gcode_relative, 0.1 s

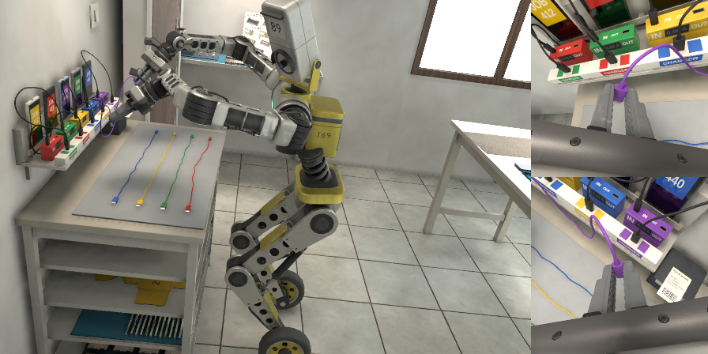R 613 -191 260, 59 35 -73, 70 -67 25, 11. L 612 125 232, 76 29 -59, -10 -84 -53, 15. Base. Camera 194 1541 792, -5 -89 -45, -99 0 13

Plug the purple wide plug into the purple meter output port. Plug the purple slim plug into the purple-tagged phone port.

T1 G91 G1 X-0.5 Y4.8 Z9.6 A2.7 B-1.1 C-2.0 S5.5
T2 G91 G1 X-0.5 Y-4.7 Z7.4 A-2.7 B-2.3 C2.4 S7.8
